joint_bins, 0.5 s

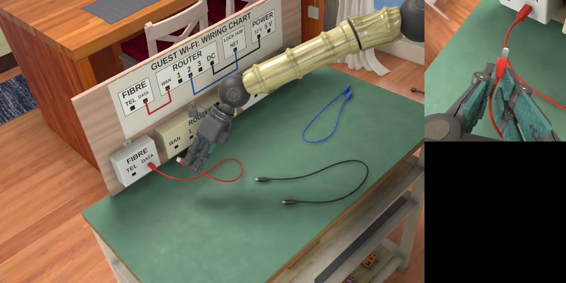R joints 105 3 65 80 -45 -35 17, 768 346 120, -1 65 -76, 59 -61 -53, 12. Torso joints 624. Camera -137 584 970, 73 -24 -64, -42 -90 -13

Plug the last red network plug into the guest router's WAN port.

66 160 178 128 176 145 89 0 128
